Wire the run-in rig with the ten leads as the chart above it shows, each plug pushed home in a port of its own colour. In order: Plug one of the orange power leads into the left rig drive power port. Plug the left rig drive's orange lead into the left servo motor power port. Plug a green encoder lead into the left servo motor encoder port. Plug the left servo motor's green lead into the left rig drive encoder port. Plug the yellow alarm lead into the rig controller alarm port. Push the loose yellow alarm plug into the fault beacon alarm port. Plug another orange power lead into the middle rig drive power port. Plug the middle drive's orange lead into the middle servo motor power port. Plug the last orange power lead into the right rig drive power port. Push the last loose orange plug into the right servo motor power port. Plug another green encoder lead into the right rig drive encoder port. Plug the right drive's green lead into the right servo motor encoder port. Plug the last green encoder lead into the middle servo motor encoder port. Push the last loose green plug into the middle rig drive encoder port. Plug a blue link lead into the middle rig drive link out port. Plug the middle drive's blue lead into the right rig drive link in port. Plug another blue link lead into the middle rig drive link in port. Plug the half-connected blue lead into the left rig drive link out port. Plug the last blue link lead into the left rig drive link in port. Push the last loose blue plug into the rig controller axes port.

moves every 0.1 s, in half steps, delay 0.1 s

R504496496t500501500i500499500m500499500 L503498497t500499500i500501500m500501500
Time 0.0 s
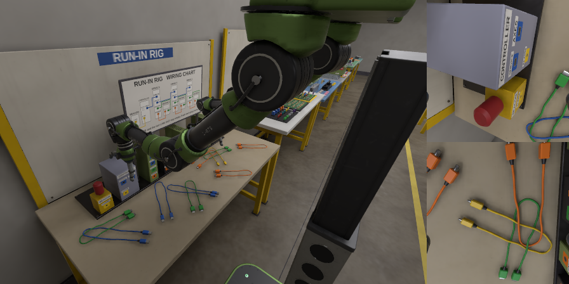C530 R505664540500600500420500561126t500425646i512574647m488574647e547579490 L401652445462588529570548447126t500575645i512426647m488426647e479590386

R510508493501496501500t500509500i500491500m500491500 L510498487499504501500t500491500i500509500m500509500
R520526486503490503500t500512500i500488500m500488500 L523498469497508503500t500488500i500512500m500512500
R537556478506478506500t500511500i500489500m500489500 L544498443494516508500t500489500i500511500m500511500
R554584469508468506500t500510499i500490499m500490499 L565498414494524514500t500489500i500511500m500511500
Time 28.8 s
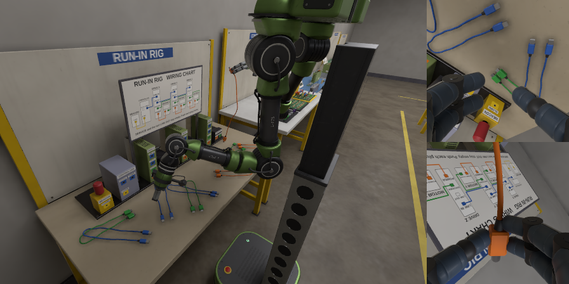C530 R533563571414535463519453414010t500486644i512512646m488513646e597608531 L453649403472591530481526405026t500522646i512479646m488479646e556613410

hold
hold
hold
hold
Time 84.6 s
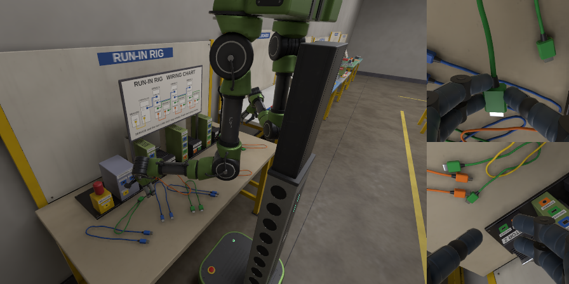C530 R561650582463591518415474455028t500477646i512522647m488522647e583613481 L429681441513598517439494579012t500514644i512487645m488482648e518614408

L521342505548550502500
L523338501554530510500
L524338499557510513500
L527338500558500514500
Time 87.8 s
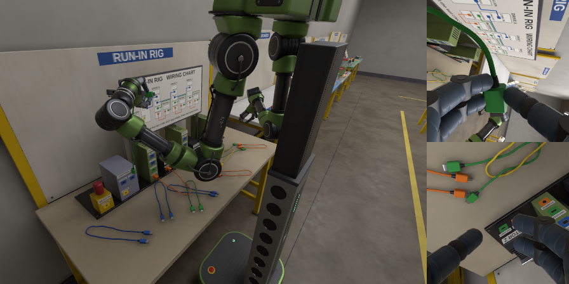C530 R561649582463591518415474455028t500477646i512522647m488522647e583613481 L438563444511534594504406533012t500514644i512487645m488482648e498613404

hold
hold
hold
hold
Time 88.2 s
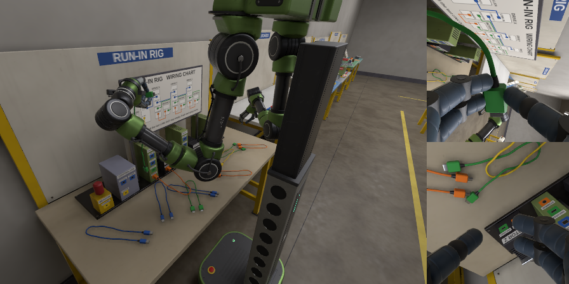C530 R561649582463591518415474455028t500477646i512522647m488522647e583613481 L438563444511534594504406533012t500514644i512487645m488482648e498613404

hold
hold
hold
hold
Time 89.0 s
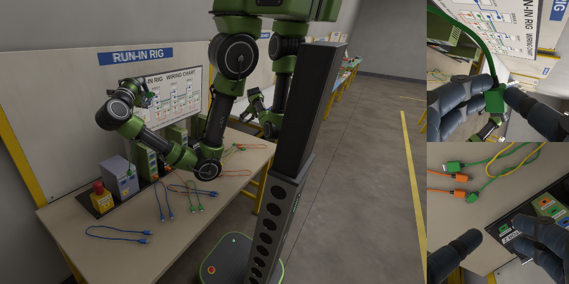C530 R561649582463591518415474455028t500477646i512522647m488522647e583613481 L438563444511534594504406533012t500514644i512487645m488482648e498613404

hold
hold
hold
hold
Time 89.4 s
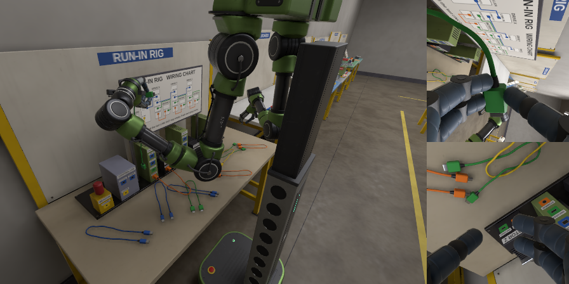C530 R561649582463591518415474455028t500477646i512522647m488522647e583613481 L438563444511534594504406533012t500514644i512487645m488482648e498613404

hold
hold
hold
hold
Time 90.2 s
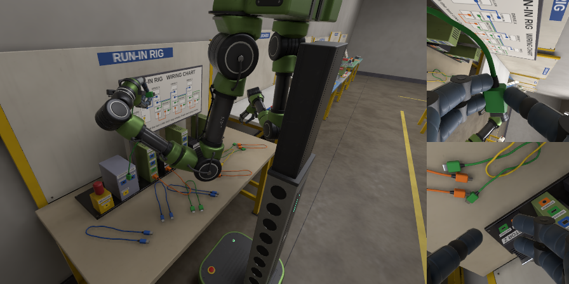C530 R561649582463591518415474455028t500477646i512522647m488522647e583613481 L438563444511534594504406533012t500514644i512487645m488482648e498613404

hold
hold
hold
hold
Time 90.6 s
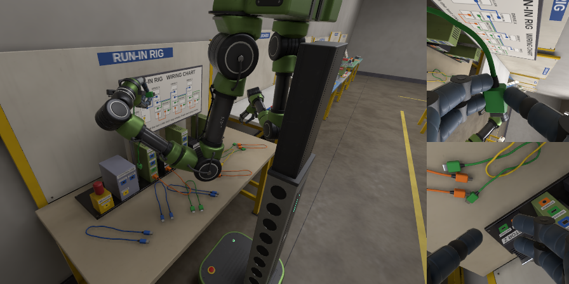C530 R561649582463591518415474455028t500477646i512522647m488522647e583613481 L438563444511534594504406533012t500514644i512487645m488482648e498613404

hold
hold
hold
hold
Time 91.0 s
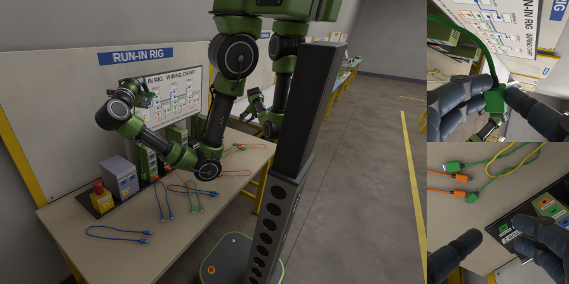C530 R561649582463591518415474455028t500477646i512522647m488522647e583613481 L438563444511534594504406533012t500514644i512487645m488482648e498613404

B497497500
B488489500
B475478500
B465469500
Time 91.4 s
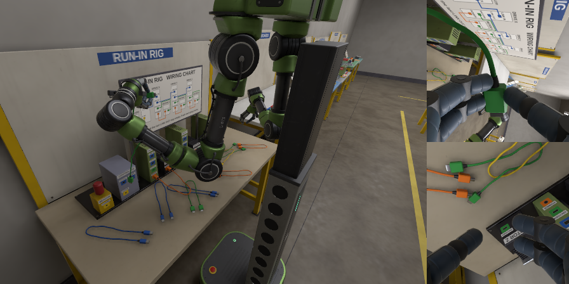C530 R565649582464591518415475455028t500477646i512522647m488522647e589613482 L442564444512533594503406533012t500514644i512487645m488482648e505613404

B462466499
B465469499
B474477499
B487489500
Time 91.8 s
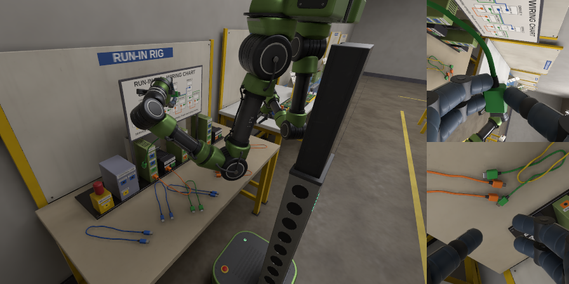C530 R589650584462591518415473455028t500477646i512522647m488522647e608613483 L467562447511534593505406533012t500514644i512487645m488482648e523613406

hold
hold
hold
hold
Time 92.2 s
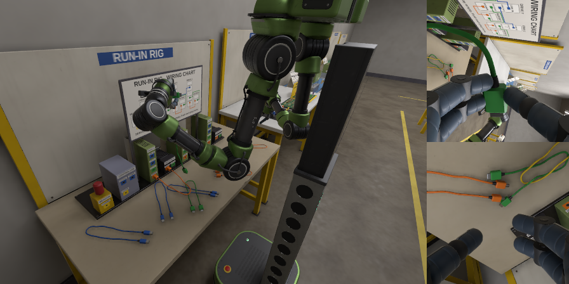C530 R585649584463591518415475455028t500477646i512522647m488522647e609613483 L462564446512533594503406533012t500514644i512487645m488482648e523613406

hold
hold
hold
hold
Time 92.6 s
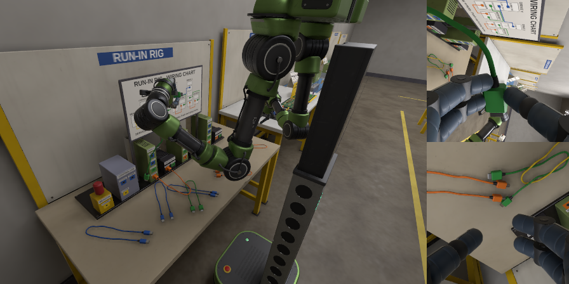C530 R588649584462591518415474455028t500477646i512522647m488522647e609613483 L466563446511534593504406533012t500514644i512487645m488482648e524613406

hold
hold
hold
hold
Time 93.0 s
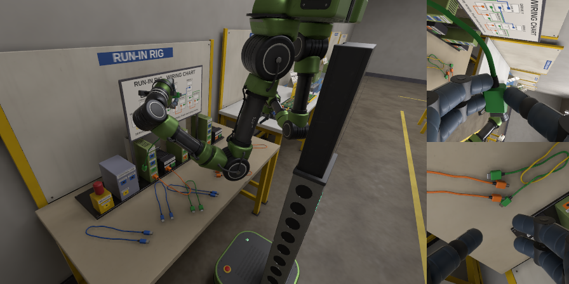C530 R586649584463591518415474455028t500477646i512522647m488522647e609613484 L464564446511534593504406533012t500514644i512487645m488482648e524613406

hold
hold
hold
hold
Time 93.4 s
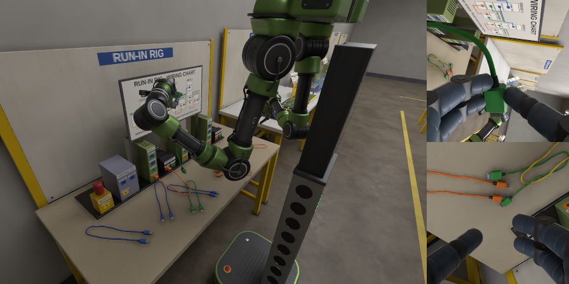C530 R587649584463591518415474455028t500477646i512522647m488522647e609613483 L464563446511534593504406533012t500514644i512487645m488482648e524613406

hold
hold
hold
hold
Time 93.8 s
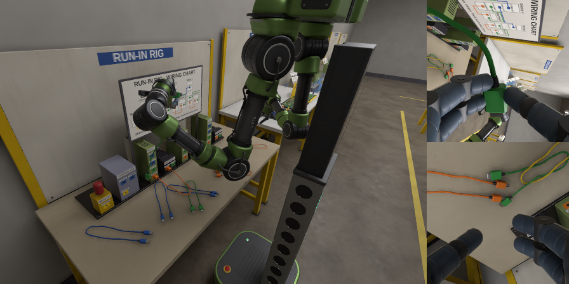C530 R587649584463591518415474455028t500477646i512522647m488522647e609613483 L464563446511534593504406533012t500514644i512487645m488482648e524613406

hold
hold
hold
hold
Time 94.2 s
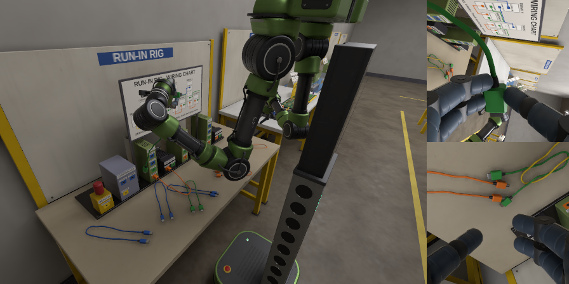C530 R587649584463591518415474455028t500477646i512522647m488522647e609613483 L464563446511534593504406533012t500514644i512487645m488482648e524613406

hold
hold
hold
hold
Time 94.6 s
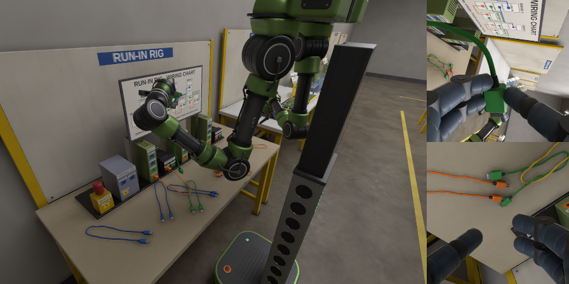C530 R587649584463591518415474455028t500477646i512522647m488522647e609613483 L464563446511534593504406533012t500514644i512487645m488482648e524613406

hold
hold
hold
hold
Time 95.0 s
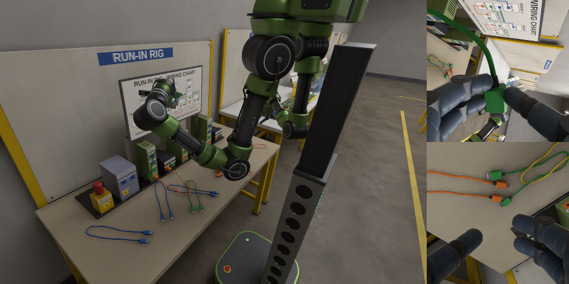C530 R587649584463591518415474455028t500477646i512522647m488522647e609613483 L464563446511534593504406533012t500514644i512487645m488482648e524613406

hold
hold
hold
hold
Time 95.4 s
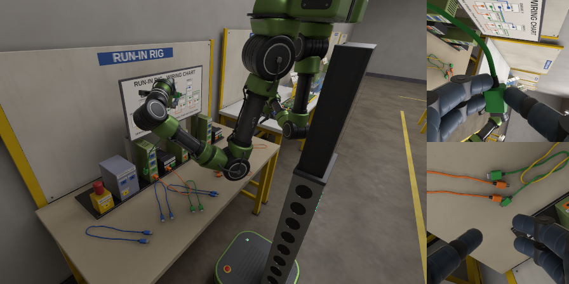C530 R587649584463591518415474455028t500477646i512522647m488522647e609613483 L464563446511534593504406533012t500514644i512487645m488482648e524613406

hold
L511502519498504501500
L520506540498508501500
L535510574498514501500
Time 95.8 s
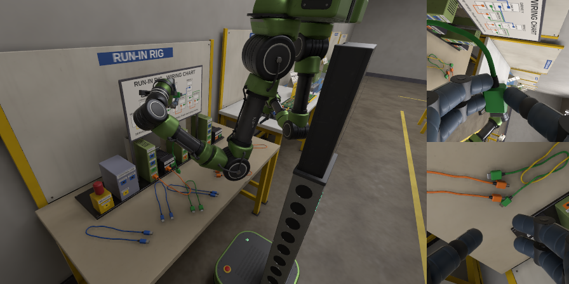C530 R587649584463591518415474455028t500477646i512522647m488522647e609613483 L465564449513534593505406534012t500514644i512487645m488482648e524613406

L548514601500518503500
L557518624501522504500
L565520638502524506500
L567522644505526506500
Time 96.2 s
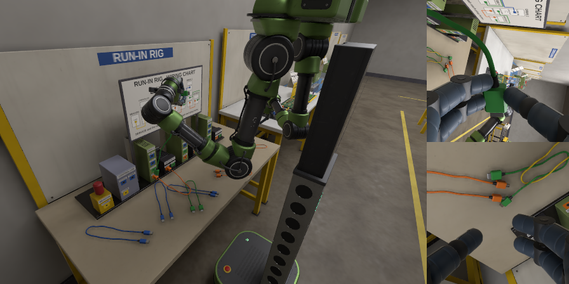C530 R587649584463591518415474455028t500477646i512522647m488522647e609613483 L473566466522535591510406533012t500514644i512487645m488482648e529614410

L570522648508526507500
L570522648511524504500
L569522648512522506500
L569524648515522506500
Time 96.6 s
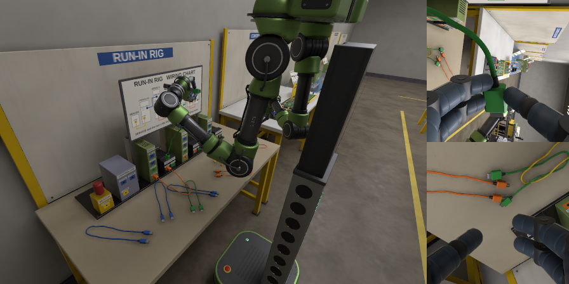C530 R587649584463591518415474455028t500477646i512522647m488522647e609613483 L483570489533532589517405527012t500514644i512487645m488482648e532614413

L569524648515522506500
L569526648516522505500
L567534644515516504500
L560562625512494503500
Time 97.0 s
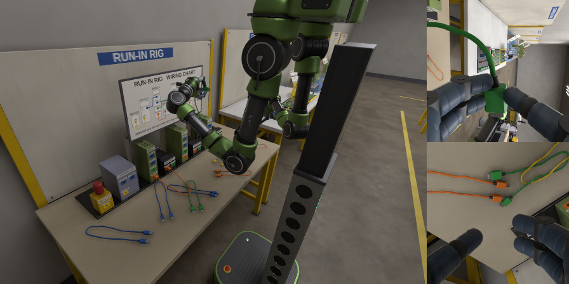C530 R587649584463591518415474455028t500477646i512522647m488522647e609613483 L494574512543526586522404518012t500514644i512487645m488482648e530614417

L550594598510468500500
L537628557509448496500
L522648523511438494500
L512656499512440499500
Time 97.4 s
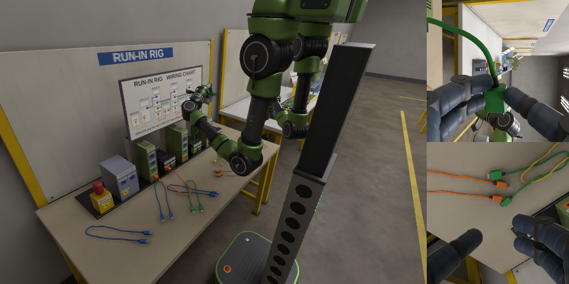C530 R587650584463591518415474455028t500477646i512522647m488522647e609613483 L500590526525520595518403516012t500514644i512487645m488482648e541615409

L502648489512448509500
L499614488506468535500
L497574492499486563500
L499542496493502585500
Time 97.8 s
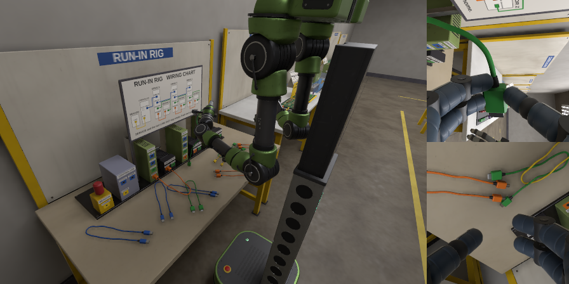C530 R587649584463591518415474455028t500477646i512522647m488522647e609613483 L500610524502517599527405516012t500514644i512487645m488482648e548614400

L499530496489510596500
L499526496485514598500
L499524496485516598500
L499524496483518597500
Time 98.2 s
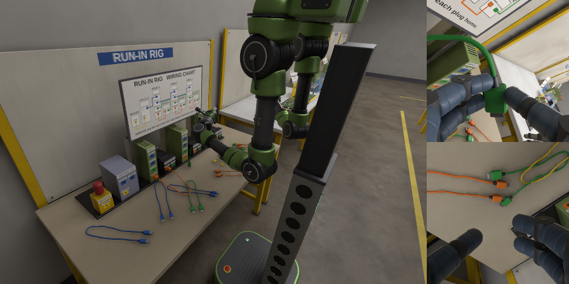C530 R587650584463591518415474455028t500477646i512522647m488522647e609613484 L499615524497523597571432518012t500514644i512487645m488482648e547614403

L499522496481520596500
L499522496480522597500
L501524494479524595500
L501522494479526595500
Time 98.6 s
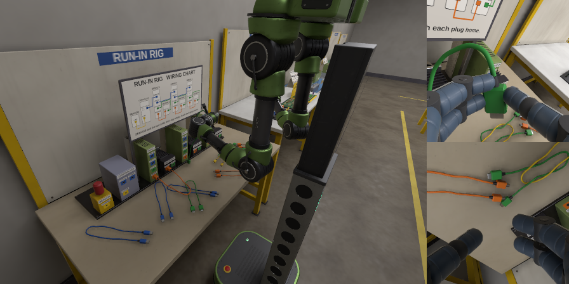C530 R587650584463591518415474455028t500477646i512522647m488522647e609613483 L499618524494530595597479513011t500514644i512489644m488482648e544614406

L501522494477526594500
L501522494477528594500
L498524494476528592500
L498524494476530592500
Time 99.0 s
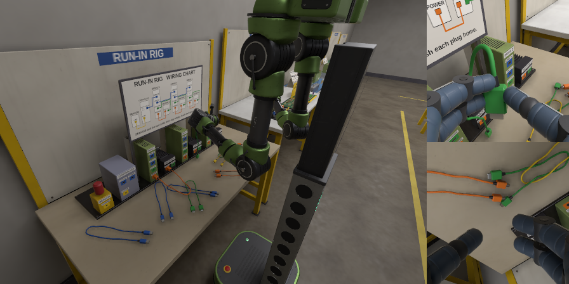C530 R587650584463591518415474455028t500477646i512522647m488522647e609613483 L499623523490537593595530498011t500514644i512489644m488482648e542614408

L499522496473532592500
L501522494473534592500
L501522494472534590500
L501524494471536589500
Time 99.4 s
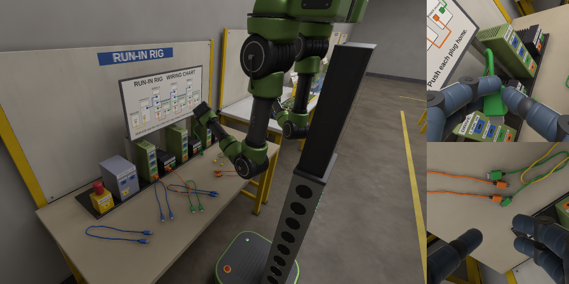C530 R587650584463591518415474455028t500477646i512522647m488522647e609613483 L498627523487543589567570476006t500512643i512495642m488480648e541615409

L499522496471538589500
L499522496470538587500
L499522496470540587500
L501522494467542587500
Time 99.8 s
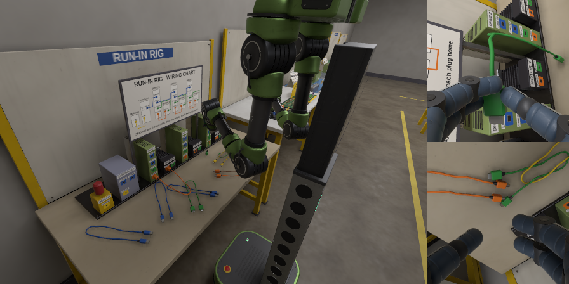C530 R587650584463591518415474455028t500477646i512522647m488522647e609613483 L498631522483550585522586454006t500511643i512495642m488480648e540615409

L501522494467542587500
L501522494466544585500
L501524494466544582500
L501524494463546582500
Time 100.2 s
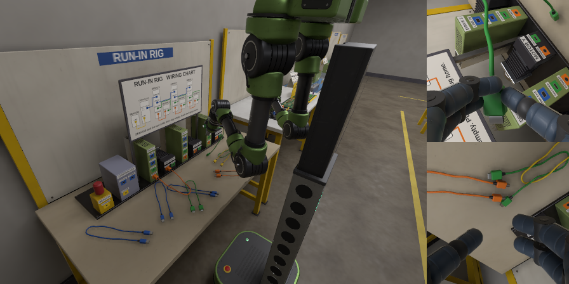C530 R587650584463591518415474455028t500477646i512522647m488522647e609613483 L498634522478556580471575440006t500511643i512495642m488480648e541615409

L501522494464546576500
L501516494474534556500
L501508494485520534500
hold
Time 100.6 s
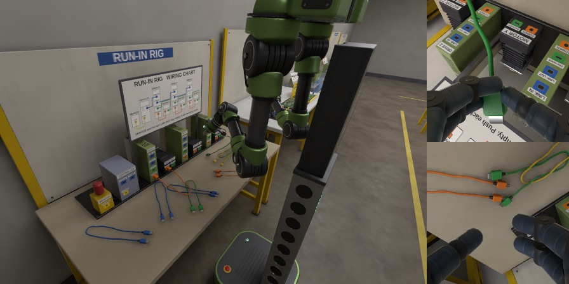C530 R587650584463591518415474455028t500477646i512522647m488522647e609613483 L498638521475560576437550440006t500511643i512495642m488480648e541614407

hold
hold
hold
hold
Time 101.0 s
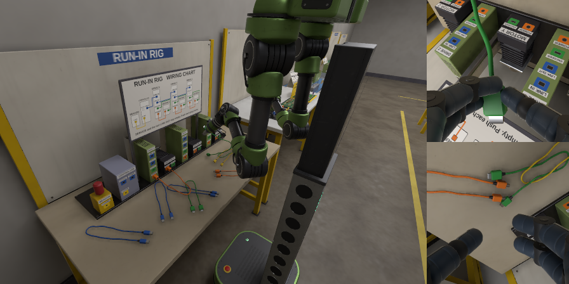C530 R587650584463591518415474455028t500477646i512522647m488522647e609613483 L498638521474560576435548440006t500511643i512495642m488480648e541614407

hold
hold
L500500497
hold
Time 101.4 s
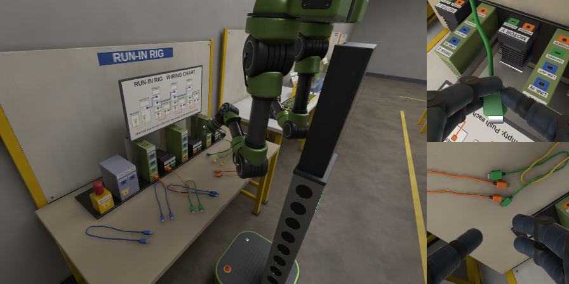C530 R587650584463591518415474455028t500477646i512522647m488522647e609613483 L498638521474560576436548440006t500511643i512495642m488480648e541614407

hold
hold
L500498497
hold
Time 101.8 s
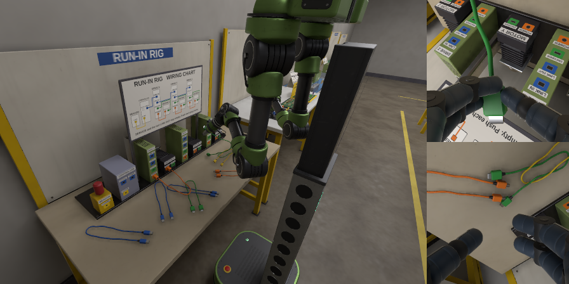C530 R587650584463591518415474455028t500477646i512522647m488522647e609613483 L498638521474560576436548440006t500511643i512495642m488480648e541614407

hold
L500506497488514521500
L502514496476530545500
L502520496466546565500
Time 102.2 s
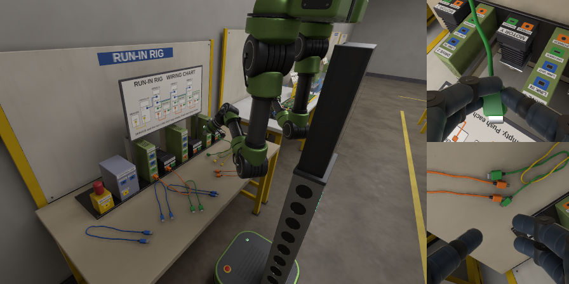C530 R587650584463591518415474455028t500477646i512522647m488522647e609613483 L498639521473561574429540442006t500511643i512495642m488480648e541614407

L504528495460550567500t500488495m500519492
L501554492450544547500
L502586489439534518500
L502618486427520492500
